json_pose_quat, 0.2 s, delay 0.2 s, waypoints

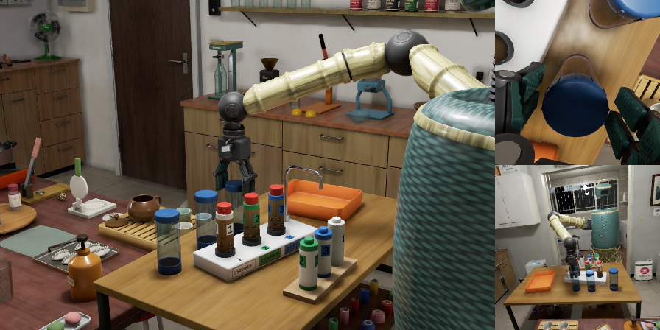R 868 -81 1038, -1 0 -100, 95 30 -1, 79. Base. Camera -454 936 1616, 74 -60 -29, -63 -78 -1
{"arm": {"position": [0.868, -0.081, 1.038], "rotation": [0.004, -0.591, -0.807, 0.002], "gripper": 0.079}, "base": [0.000, 0.000, 0.000]}

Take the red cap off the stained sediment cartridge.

{"arm": {"position": [0.868, -0.081, 1.053], "rotation": [0.003, -0.590, -0.807, 0.002], "gripper": 0.078}, "base": [0.001, 0.000, 0.000]}
